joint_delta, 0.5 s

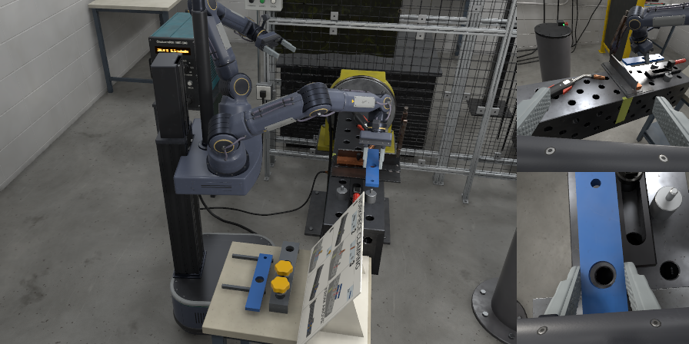R joints -4 64 26 60 -66 95 -43, 588 -171 190, -8 -51 -86, -99 14 1, 44. L joints 32 -24 -34 123 48 85 65, 264 339 426, 76 -57 -30, -58 -81 6, 110. Torso joints 520. Base. Camera 278 -1718 1177, -5 83 -55, 100 5 -2

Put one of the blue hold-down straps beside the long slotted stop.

R502508495504495488506490 L500501499500500501499500 B500500500
